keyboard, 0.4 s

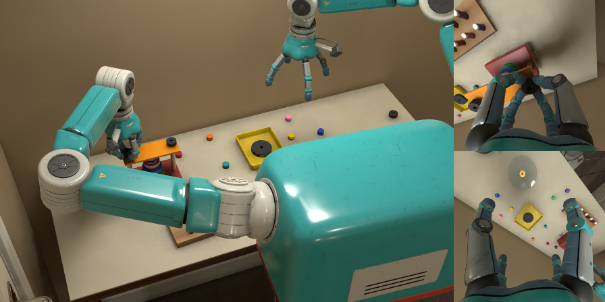R 168 925 1167, 0 100 0, -97 0 -26, 126, tips 0 -73 123, 72 0 123, 0 72 123, -72 0 123. L -246 1061 1048, 1 100 0, -76 0 -65, 19, tips 0 16 122, 17 0 122, 0 -16 122, -16 0 122. Base. Camera 1230, 0 71 70, 100 0 0

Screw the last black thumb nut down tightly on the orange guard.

L> a1 e50 x15
